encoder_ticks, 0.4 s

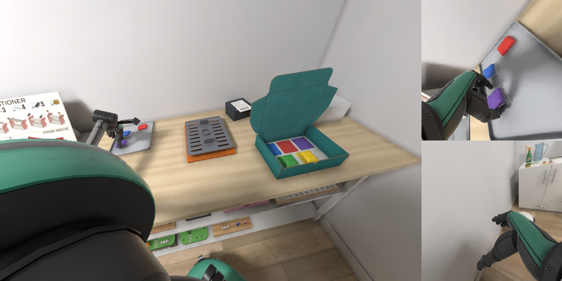R joints -10 10 1 143 131 104 -59, 354 -407 100, 65 -40 -64, -53 -85 -1, 96, tips 15 -12 123, 21 106 124, 4 106 125, -13 107 122, -28 104 102. L joints -16 46 52 85 20 -74 16, 245 777 19, -27 14 -95, -51 -86 1, 33, tips 15 -14 124, 15 -80 125, 6 -43 74, -10 -41 66, -21 -39 59. Torso joints 235. Base. Head 38 36. Camera 128 54 473, 56 49 -67, 61 -79 -8
1937,2165,2063,3678,3540,3229,1372,96,15,-12,123,21,106,124,4,106,125,-13,107,122,-28,104,102,1872,2573,2644,3019,2279,1205,2224,33,15,-14,124,15,-80,125,6,-43,74,-10,-41,66,-21,-39,59,235,0,0,2048,2476,2458

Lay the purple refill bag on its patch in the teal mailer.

1938,2165,2063,3678,3539,3229,1372,96,15,-12,123,21,106,124,4,106,125,-13,107,122,-28,104,102,1871,2570,2644,3019,2278,1209,2225,28,15,-18,124,15,-74,125,6,-43,73,-10,-41,65,-21,-39,59,235,0,0,2048,2475,2458
